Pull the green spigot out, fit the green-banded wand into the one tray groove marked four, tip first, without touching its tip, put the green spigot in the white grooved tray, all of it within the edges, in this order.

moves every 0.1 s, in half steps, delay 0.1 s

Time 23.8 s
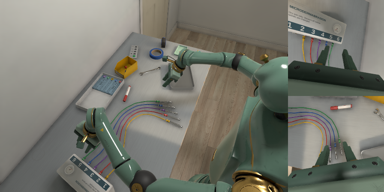C550 R529716457453588504508500600040e626680459 L432709355457590490423469556040e497675303

R500536500e497534507 L499536498e493546500
R502538499e500536507 L499538498e493548500
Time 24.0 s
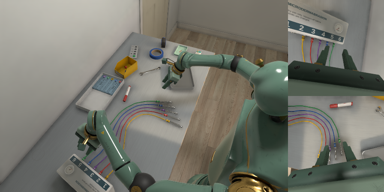C550 R529721457454589503508501600040e626683460 L432713355457590490423469556040e497680303

R502538499e500536507 L502538499e492548499
R502538499e500536507 L503538500e492548499
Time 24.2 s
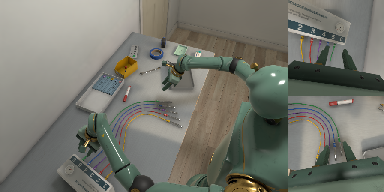C550 R529725457454589503508501600040e626687460 L432718355457590490423469556040e496686303

R502536499e500534507 L500534500e493548500
R500536500e500534507 L500536500e493548500
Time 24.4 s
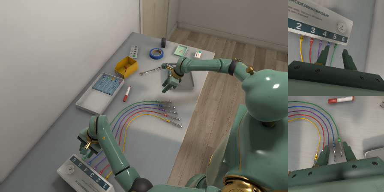C550 R529729457454589503508501600040e626691461 L432722355457590490423469556040e495691303

R500534500e500534507 L502536499e493548500
R500534500e500532507 L502534499e493548500
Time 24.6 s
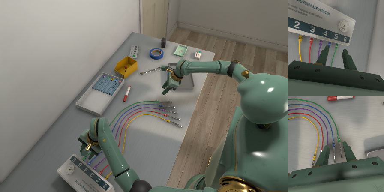C550 R529733457454589503508501600040e626695462 L432726355457590490423469556040e494697303

R500534497501500502500e501530509 L502534499e491548501
R500534497e501532509 L502534499e491550501
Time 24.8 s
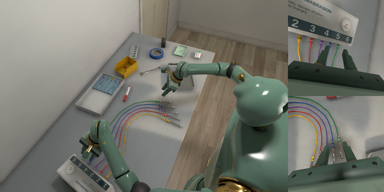C550 R529737457453588504508500600040e626699463 L432730355457589490423469556040e493702303

R503530500e500532510 L500530500e490548502
R500522500e497526510 L500522500e491542504
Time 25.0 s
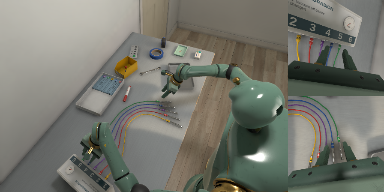C550 R529741457453588504508500600040e626702464 L432734355457590490423469556040e492708303

R500516500e497516507 L500516497e495530503
R502510499e501508504 L502510499e498518501
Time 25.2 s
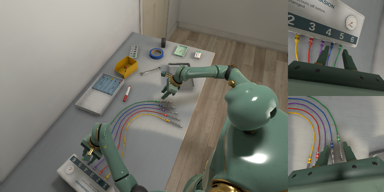C550 R529743457453588504508500600040e626704465 L432736355457590490423469556040e492711303

L502502499
hold
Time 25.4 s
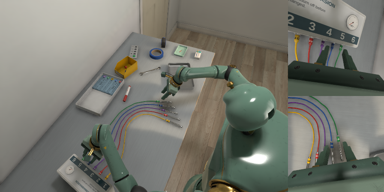C550 R529743457453588504508500600040e626704465 L432736355457589490423469556040e492712303

hold
R502500499
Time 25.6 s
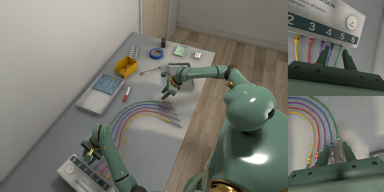C550 R529743457453588504508500600040e626704465 L432736355457589490423469556040e492712303

hold
hold
R500504500 L489508505
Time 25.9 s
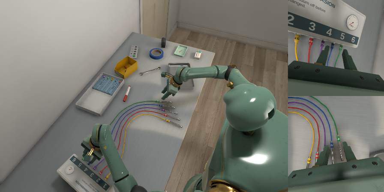C550 R529743457453588504508500600040e626704465 L432736355457589490423469556040e492712303

R500508500 L476516514
R502510499500502500500 L473518517
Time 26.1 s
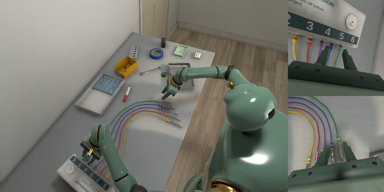C550 R529744457453588504508500600040e626705465 L429738357457590489423470556040e491710305

R502508499 L476516514
R502504499 L486508508
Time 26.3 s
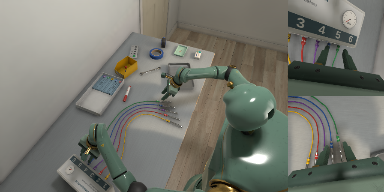C550 R529745457453588504509500600040e626705465 L426740358457590489423470556040e491708307

hold
L500500500
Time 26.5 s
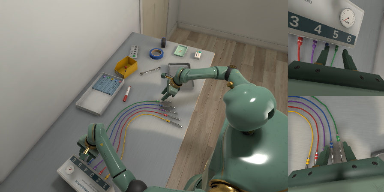C550 R529745457453588504509500600040e626705465 L426740359457590489423469556040e491708307

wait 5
L503498500
hold
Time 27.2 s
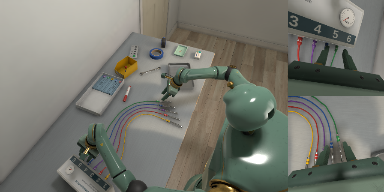C550 R529745457453588504509500600040e626705465 L426740359457590490423469556040e491708307

hold
R508522504501498502486 L494520509500502503486
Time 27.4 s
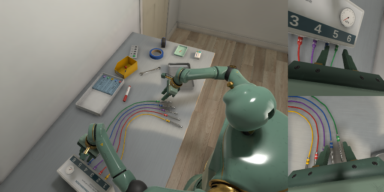C550 R529745457453588504509500600040e626705465 L426740359457590490423469556040e491708307

R516544509 L490538517500504503500
R514554510 L487542516500504500500
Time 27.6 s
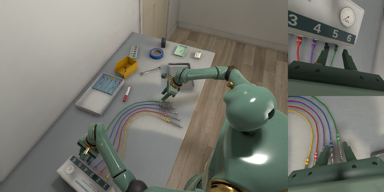C550 R530749458453588504508500600026e628706464 L425743360456589490424469557026e491708309

R510552508 L485540510500504500500
R502544503 L485534503
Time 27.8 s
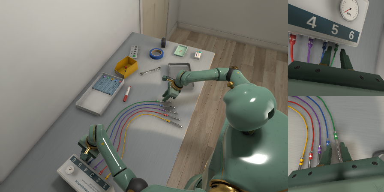C550 R532755459453588504508500600026e630708463 L423748362456589490424469558026e492708311

R498532501 L487528499
R497516500 L493514497
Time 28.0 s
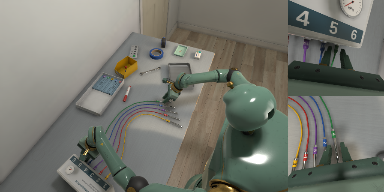C550 R531759459453588504508500600026e630709463 L422751362456589490425469558026e492708312

L499504498
hold
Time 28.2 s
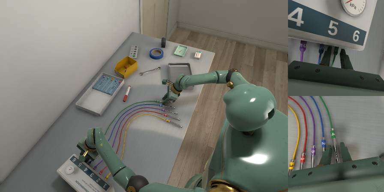C550 R531760459453588504508500600026e629710463 L421753362456589490425469558026e492708312

hold
R500502500500500500474 L500500500500500500474
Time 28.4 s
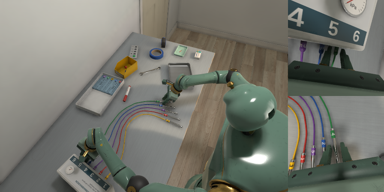C550 R531760459453588504508500600026e629710463 L421753362456589491425469558026e492708312

hold
hold
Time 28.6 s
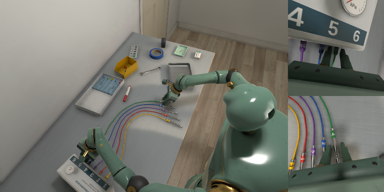C550 R531760459453588504508500600011e629710463 L421753362456589490425469558011e492708312

L502498499
hold
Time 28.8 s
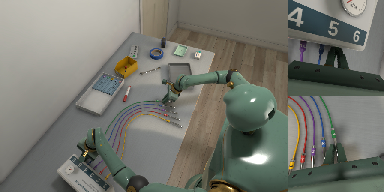C550 R531760459453588504508500600011e630710463 L421753362456589490425469558010e492708312

hold
L511498512
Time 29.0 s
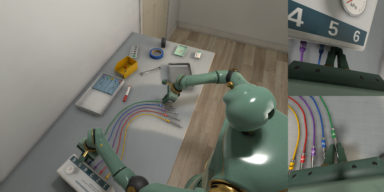C550 R531760459453588504508500600011e629710463 L421753362456589491425469559010e492708311

R502498499 L519498523
R502480499 L528498537
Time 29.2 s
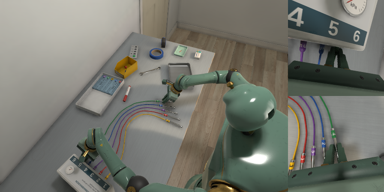C550 R531760459453588504508500600011e629710463 L422753363455589490425469558010e493708313

R500456500 L531492537
R500430500 L524466527
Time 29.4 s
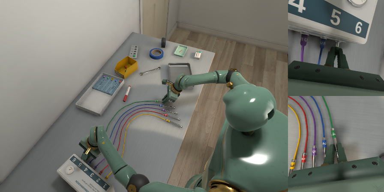C550 R531757459453588504508500600011e629708463 L425753367456589490425469559010e494708315

R499412498500498500500 L519438523
R496400505502496499500 L515414519
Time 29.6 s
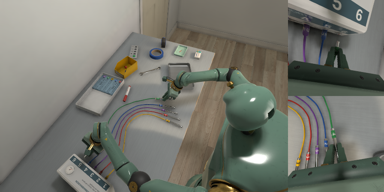C550 R531749459453588504508500600011e629704465 L427748370455589491425469559010e494706317

R492400513503492500500 L512398514500502500500
R476410529507484503500 L511394512496508498500
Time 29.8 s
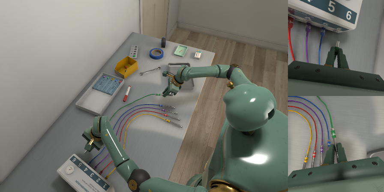C550 R531738460453588504506499600011e627700466 L429738372455589491425469559010e493703318

R462422546510474503500 L512392511492516496500
R455446554510470503500 L513402508488528494500
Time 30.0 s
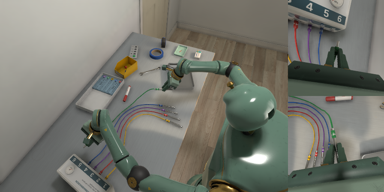C550 R527729464452588503498496600011e622699467 L430726373456589491428470563010e493698321

R456466553511472505500 L515420507487534492500
R465478541509478506500 L511442505488530494500
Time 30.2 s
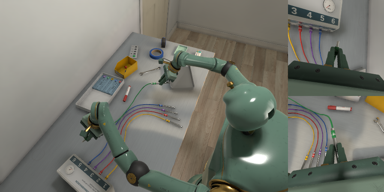C550 R522724470451587500487493599011e617699467 L431716374457590492435475572010e492693323

R478486528508484504500 L507464503492522496500
R490494514 L506482501496510498500
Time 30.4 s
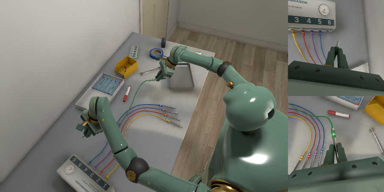C550 R519722475449586498479490597011e614699467 L432710375458591493443480580010e492690324

L503494500
R502498499500500500500
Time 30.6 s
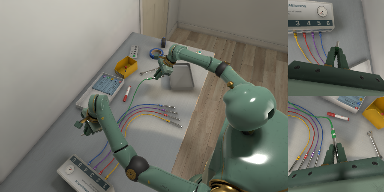C550 R518721476449586499477488597011e613699467 L433709375459591493445481581010e492690324

hold
hold
